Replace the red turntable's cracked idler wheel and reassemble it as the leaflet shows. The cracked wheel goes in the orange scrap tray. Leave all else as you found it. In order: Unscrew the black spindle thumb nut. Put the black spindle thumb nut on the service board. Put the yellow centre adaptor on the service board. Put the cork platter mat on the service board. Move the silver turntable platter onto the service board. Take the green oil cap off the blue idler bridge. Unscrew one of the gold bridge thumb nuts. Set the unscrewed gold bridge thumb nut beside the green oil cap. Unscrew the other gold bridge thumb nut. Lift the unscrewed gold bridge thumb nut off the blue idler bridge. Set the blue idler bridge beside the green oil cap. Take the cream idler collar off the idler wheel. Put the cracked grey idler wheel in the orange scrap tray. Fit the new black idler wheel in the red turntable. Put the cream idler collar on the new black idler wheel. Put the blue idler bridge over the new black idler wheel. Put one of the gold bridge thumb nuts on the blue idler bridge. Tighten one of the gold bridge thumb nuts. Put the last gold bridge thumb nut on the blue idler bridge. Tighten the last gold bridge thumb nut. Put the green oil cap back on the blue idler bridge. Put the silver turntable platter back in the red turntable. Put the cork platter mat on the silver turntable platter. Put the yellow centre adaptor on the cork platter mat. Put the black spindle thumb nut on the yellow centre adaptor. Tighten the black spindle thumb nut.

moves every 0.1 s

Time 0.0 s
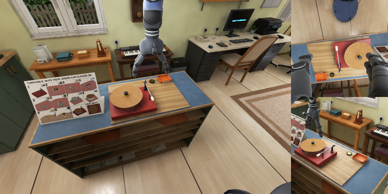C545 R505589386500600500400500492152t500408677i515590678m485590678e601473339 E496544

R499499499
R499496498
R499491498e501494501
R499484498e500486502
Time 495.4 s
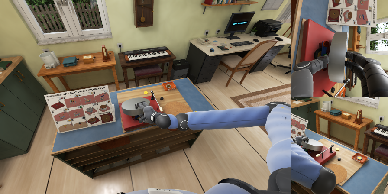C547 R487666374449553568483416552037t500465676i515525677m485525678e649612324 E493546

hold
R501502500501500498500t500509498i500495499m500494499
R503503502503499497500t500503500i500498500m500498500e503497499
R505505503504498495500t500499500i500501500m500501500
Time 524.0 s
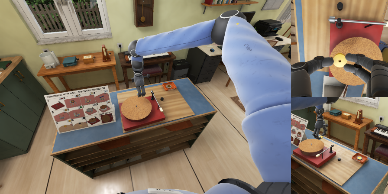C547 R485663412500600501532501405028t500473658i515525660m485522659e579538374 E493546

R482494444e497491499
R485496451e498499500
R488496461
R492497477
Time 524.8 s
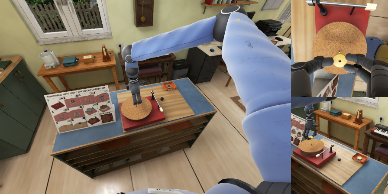C547 R479661393500600500532500405028t500473658i515525660m485522659e578535374 E493546

R499518499
R499527499
R499530499
R499523499
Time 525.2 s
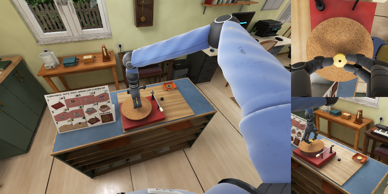C547 R479673393500600499532499405028t500473658i515525660m485522659e576542375 E493546

R500514499
hold
R500500498
hold
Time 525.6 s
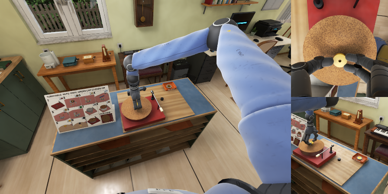C547 R479675393500600500532500405028t500473658i515525660m485522659e576544375 E493546

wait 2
R499499499
R499500499
R499501499
R499503498
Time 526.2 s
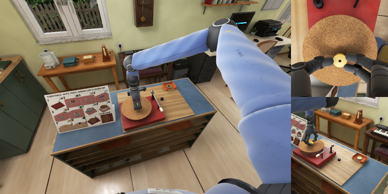C547 R479676393500600500532500405028t500473658i515525660m485522659e576545375 E493546

R499504498e499501500
R499505499
R499504499
R499504499
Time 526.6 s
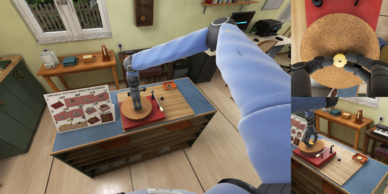C547 R479677393500600500532500405028t500473658i515524660m485522659e575544375 E493546

R499505499
R499498499
hold
Rt500504499m500499501
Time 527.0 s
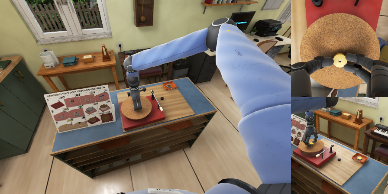C547 R479677393500600500532500405027t500473658i515525660m485522659e575544375 E493546

hold
hold
hold
hold
R499500499
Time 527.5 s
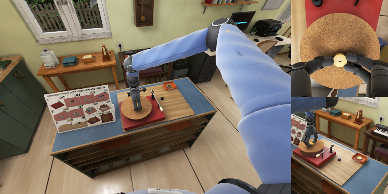C547 R479677393500600500532500405027t500474658i515525660m485523660e575544375 E493546

R499501499
R499503499
R499503498
R499502498
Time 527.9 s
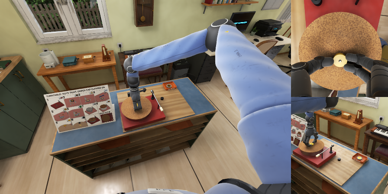C547 R479678393500600500532500405027t500474658i515525660m485523660e575545375 E493546

hold
hold
Rt500502499m500498499
Rt500501500i500499500m500499500
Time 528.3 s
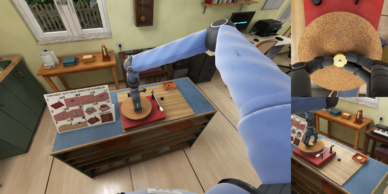C547 R479679393500600500532500405027t500473658i515525660m485522660e575545375 E493546

Rt500499500i500501500m500501500
Rt500498500i500502500m500502500
Rt500497500i500503500m500504500
Rt500496500i500504500m500505500
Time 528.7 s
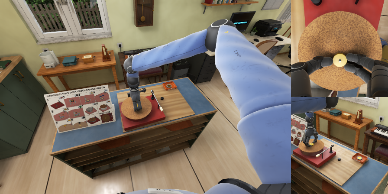C547 R479679393500600500532500405033t500471658i515527660m485525660e575545375 E493546

Rt500495500i500507500m500508500
Ri500507500m500507500
Ri500506500m500506500
Ri500504500m500505500
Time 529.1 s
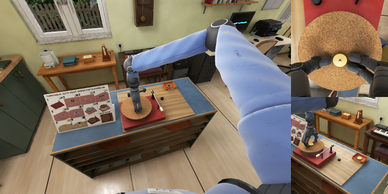C547 R479679393500600500532500405044t500466658i515534660m485532660e575545375 E493546

R500498499
R500490499
R500480499i500498500m500499500
R504470503i500497500
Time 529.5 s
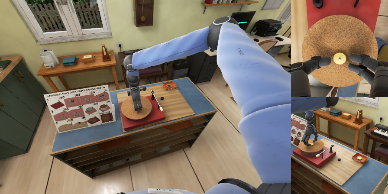C547 R480674393500600500532500405046t500466658i515535660m485534660e576543375 E493546

R512465509m500498500
R527475519
R540490528e530492493
R547498534e533496492
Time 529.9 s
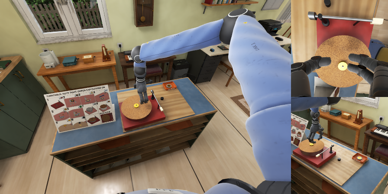C547 R493666403500600500532500405044t500466658i515533660m485533660e586537373 E493546

R547499535e531498492
R546499533e529500492
R547498534e527501492
R546499533e522502493
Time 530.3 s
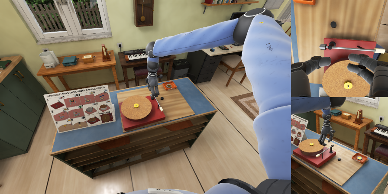C547 R513666418500600499532500405044t500466658i515533660m485533660e598536368 E493546

R546502533e519504494
R542514531e515510496
R537529526e509519499
R528543520e503528502
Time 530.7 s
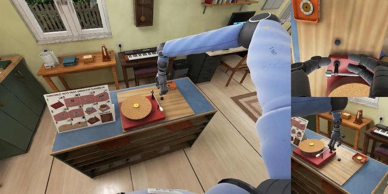C547 R529672429500600499532499405044t500466658i515533660m485533660e605539367 E493546

R519549514e497531504
R514547509
R510538507
R505521503
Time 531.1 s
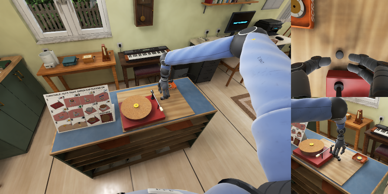C547 R536693435500600499532499405044t500466658i515533660m485533660e603550368 E493546

R501507500
hold
hold
hold
hold
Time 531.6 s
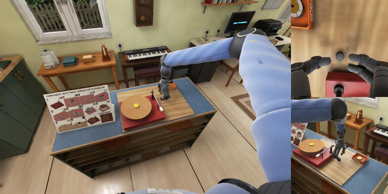C547 R537693435500600500532500405044t500466658i515533660m485533660e603551368 E493546

R499505499t500502500
R498512498t500504500i500498500m500498500
R498518498t500502500i500499500m500499500
R498519499t500502500i500498500m500498500
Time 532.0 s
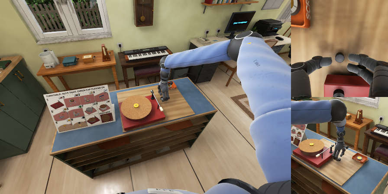C547 R536697435500600500532500405040t500469658i515532660m485532660e602555368 E493546

R499516499t500499500
R499510498t500501500
R499503499t500499500
hold
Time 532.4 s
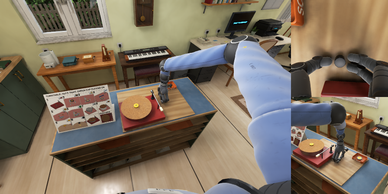C547 R536704435500600500532500405039t500469658i515531660m485531660e601558369 E493546

R499499499
hold
Rt500504500i500496500m500496500
Rt500505500
Ri500496500m500496500
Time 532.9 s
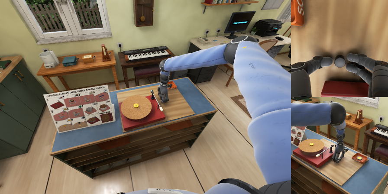C547 R536704435500600500532500405034t500471658i515528660m485528659e601558369 E493546

Ri500496501m500496501
Rt500502501i500496501m500496501
Rt500502500i500495500m500496500
Rt500503500i500495500m500495500
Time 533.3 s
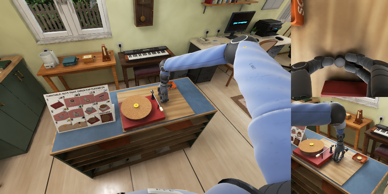C547 R536704435500600500532500405027t500474659i515524660m485524660e601558369 E493546

Rt500504500i500495500m500495500
Ri500495500m500495500
Rt500498500i500500499m500495500
Ri500501500m500495500
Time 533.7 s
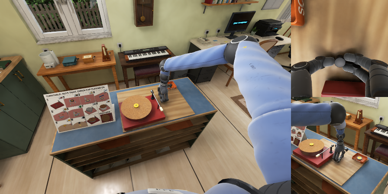C547 R536704435500600500532500405022t500476659i515521660m485519660e601558369 E493546

Rt500502499i500497499m500499499
Rt500507497i500495498m500498498
Rt500509496i500493497m500496497
Rt500506497i500495498m500497498
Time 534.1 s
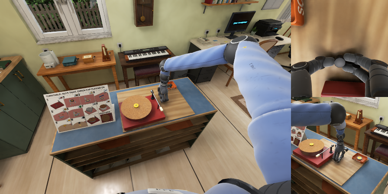C547 R536704435500600500532500405020t500476658i515520660m485518660e601558369 E493546

Rt500506498i500494498m500495498
hold
Rt500507498i500493498
hold
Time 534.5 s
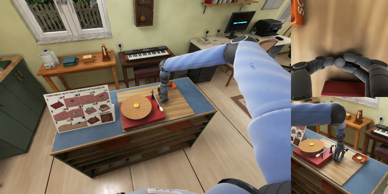C547 R536704435500600500532500405020t500477658i515520660m485518660e601558369 E493546

R499498499
R499495499
R499490499
R498479498500497500500
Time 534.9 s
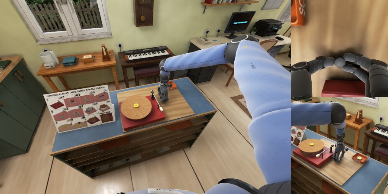C547 R536703435500600500532500405019t500477658i515520660m485519660e601557369 E493546

R496468496500493500500
R491455492500485500500e501470499
R487448489500477500500e498462499
R483442488499472500500e496457498
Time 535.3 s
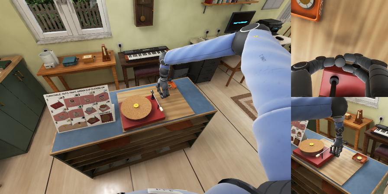C547 R533686432500600501551501414019t500477658i515520661m485519660e603545367 E493546

R481445486499470500500e493460498
R477456483499467499500
R472468479499463499500
R467480476499459500500t500506498i500492496m500494497e482484503
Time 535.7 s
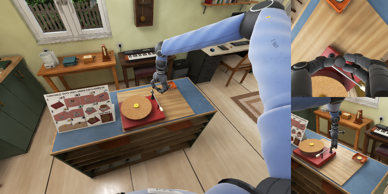C547 R524668426500600500585500447019t500477658i515520661m485519660e600529367 E493546

R464488474499457500500e485496504
R465495473499458500500e483499505
R463496472499457500500
R463496472500457500500
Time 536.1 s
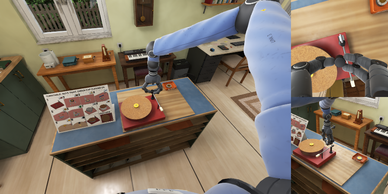C547 R509665415500600500600500507019t500477658i515520660m485518660e592525368 E493546

R462495471500457500500
R463496471500458500500
R463496472499457500500e467486503
R464496473499458500500e465485502
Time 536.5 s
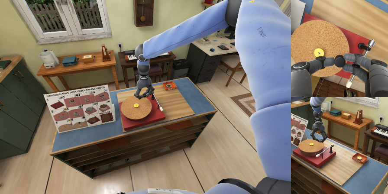C547 R496664405500600500581500559019t500477658i515520660m485518660e580518370 E493546

R463496473499459500500
R468497476500464500500
R475497481500471500500
R486498488500483501500
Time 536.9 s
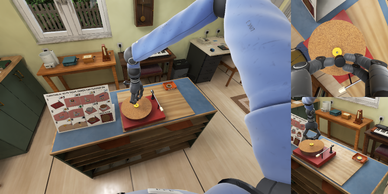C547 R481663394500600500532500595019t500477658i515520660m485518660e567512370 E493546

hold
hold
hold
hold
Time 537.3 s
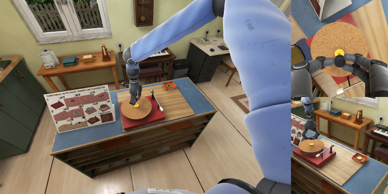C547 R480662393499600500527500596019t500477658i515520660m485518660e566512370 E493546

hold
R498498499
R499497499
hold
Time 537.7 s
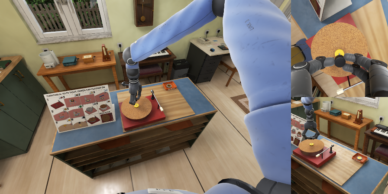C547 R480662393499600500528500596019t500477658i515520660m485518660e566512370 E493546

hold
hold
R499507498
R499515498
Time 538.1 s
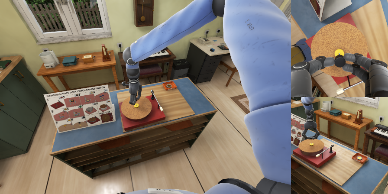C547 R480663393499600500528500596019t500477658i515520660m485518660e566512370 E493546

R500522497
R501523498
R501518498
R500510498
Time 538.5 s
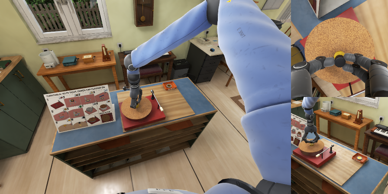C547 R480672393500600500528500596019t500477658i515520660m485518660e565519372 E493546

R499503498
hold
hold
Rt500505498i500492495
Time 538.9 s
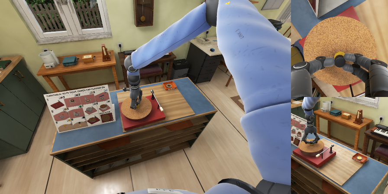C547 R480674393499600500528500596019t500477658i515520660m485518660e565520372 E493546

hold
hold
R500499499
hold
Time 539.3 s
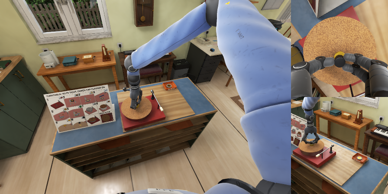C547 R480674393499600500528500596020t500477658i515520660m485518660e565520372 E493546

hold
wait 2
R499500499
R499501499
R500502499
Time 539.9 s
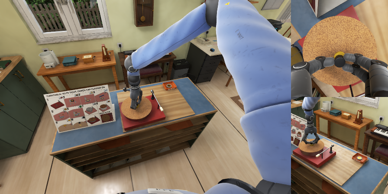C547 R480674393499600500528500596020t500477658i515520660m485518660e565520373 E493546

R500502499
R499502499
R499502499
hold
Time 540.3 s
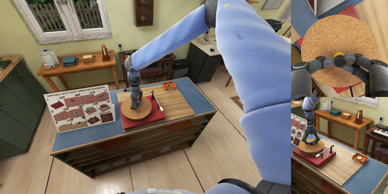C547 R481675393499600500528500596020t500476658i515520660m485518659e565521373 E493546

R499499499
hold
R499499498
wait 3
R499499499500508499500
R499499499500519499500
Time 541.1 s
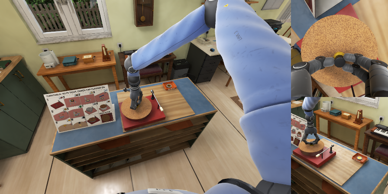C547 R481675393500600500535500594020t500476658i515520659m485518659e565522373 E493546

R499500499500533500500t500505499m500496498
R499500499500545500500
R499500499500551500500
R498500499501552500500i500493496e510521503
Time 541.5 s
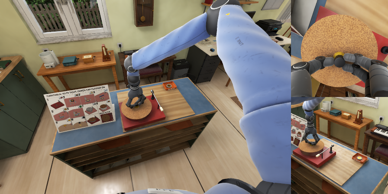C547 R480675393500600500585500553020t500476659i515519659m485518659e569529374 E493546

R498500499501552500500m500496499
R498499499501552500500
R498500499500552500500
R498500499500552500500e508521502
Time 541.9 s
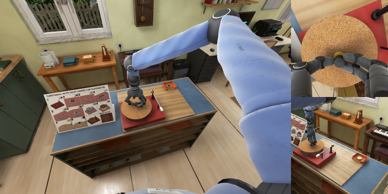C547 R480676393500600500598500480020t500476659i515519659m485518660e574537375 E493546

R498500499501552500500
R498500500501551500500
R498500500501551500500e507517500
R499500500500550500500
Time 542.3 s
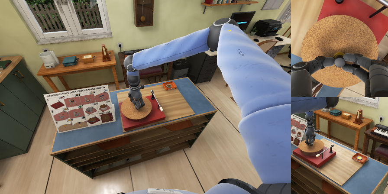C547 R480675393500600500558500419020t500476659i515520659m485518660e576543375 E493546

R499500500500549500500
R499500500500550500500
R499500500501550500500e504516500
R499500500501550500500
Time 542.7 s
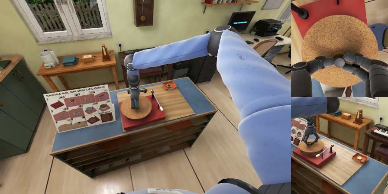C547 R480675393500600500489500401020t500476659i515520659m485518660e579551375 E493546

R499500500500550500500
R499500500500550500500
R500500500501549500500e502515500
R500500500501549500500
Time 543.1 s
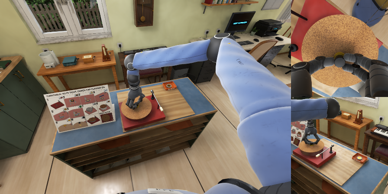C547 R480675394500600500425500433020t500476659i515520659m485518660e581557375 E493546

R500500500500549500500
R500500499500549500500e502515499
R500500499500549500500
R500500499501549500500
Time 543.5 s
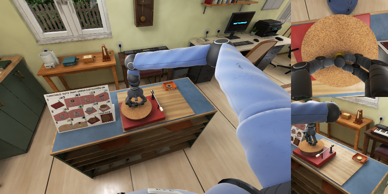C547 R480676394500600500400500499020t500476659i515520659m485518660e583563374 E493546

R500500499501551500500e501513499
R500500499500550500500t500505498i500493497m500496497
R500500499500547500500e499504500
R500500499500545500500e498494501
